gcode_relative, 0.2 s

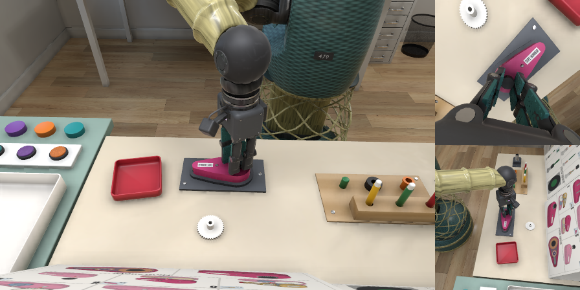R 728 -220 854, -1 0 -100, -83 -55 0, 22. Camera 1164 -184 1311, -71 -12 -69, -17 99 -1

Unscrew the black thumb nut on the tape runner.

G91 G1 X-0.2 Y-0.4 Z0.1 A0.1 B-0.1 C23.7 S0.0
